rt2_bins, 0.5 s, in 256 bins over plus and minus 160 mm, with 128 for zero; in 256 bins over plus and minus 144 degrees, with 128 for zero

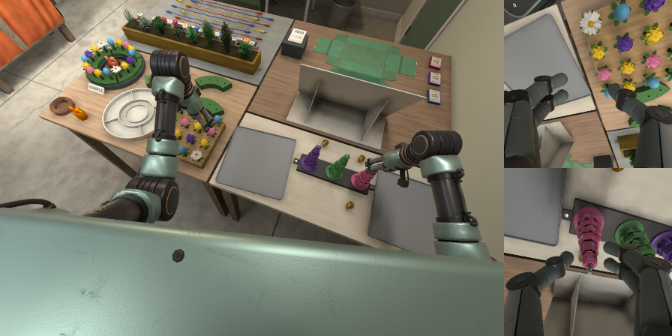R 474 -395 158, 20 0 -98, -4 100 -1, 37, tips 0 -27 146, 12 27 147, -12 28 146. L 557 230 228, 9 -7 -99, 59 81 -1, 50, tips 0 34 146, 12 -33 147, -12 -33 147. Base. Camera 116 5 815, 43 5 -90, 10 -99 0

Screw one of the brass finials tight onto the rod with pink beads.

0 76 152 92 128 133 147 163 128 128 128 128 128 128 128 127 128 128 128 128 128 128 128 154 128 128 128 128 128 128 128 128 128 128 128 128
